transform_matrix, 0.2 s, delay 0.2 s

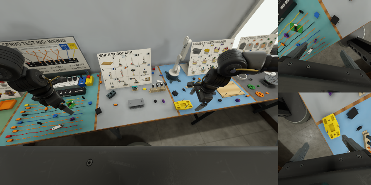R 419 -351 957, 0 0 -100, 100 -6 0, 110. L 353 407 1010, 0 0 -100, -62 -78 0, 110. Base. Head 0 55. Camera 121 1 1471, 57 0 -82, 0 -100 0
right matrix: 0.061 0.998 -0.003 0.419 0.998 -0.061 0.002 -0.351 0.002 -0.003 -1.000 0.957; gripper: 0.110
left matrix: 0.782 -0.623 -0.002 0.353 -0.623 -0.782 0.001 0.407 -0.002 0.001 -1.000 1.010; gripper: 0.110
base: 0.000 0.000 0.000
head: 0.001 0.959

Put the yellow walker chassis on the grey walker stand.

right matrix: 0.062 0.998 -0.003 0.418 0.998 -0.062 0.003 -0.353 0.003 -0.003 -1.000 0.956
left matrix: 0.782 -0.623 -0.003 0.355 -0.623 -0.782 0.002 0.405 -0.004 0.000 -1.000 1.009
base: 0.000 0.000 0.017
